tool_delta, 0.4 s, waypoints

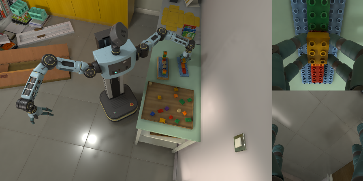R -618 1129 383, 0 100 0, 88 0 47, 112, tips 19 -66 131, 19 66 131, -19 66 131, -19 -66 131. L 575 1292 1090, 0 100 0, 100 0 1, 25, tips 19 21 130, 19 -20 130, -19 -21 130, -19 20 130. Base. Camera 1358, 5 88 48, 100 -5 0

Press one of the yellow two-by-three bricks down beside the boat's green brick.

R500500500 L499500507501500498485t500477489i500537479m500537479r500463479 B500500500
